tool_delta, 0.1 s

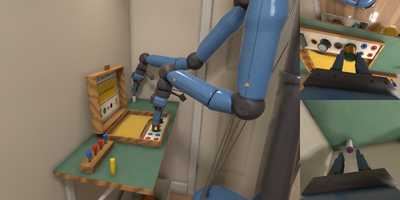R -104 348 1257, -33 94 8, -24 0 -97, 38. L 30 360 791, -19 98 5, -23 0 -97, 35. Base. Camera 430, 0 31 95, 100 -1 0

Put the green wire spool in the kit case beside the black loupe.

R500500500 L502499503500500500465 B500500500
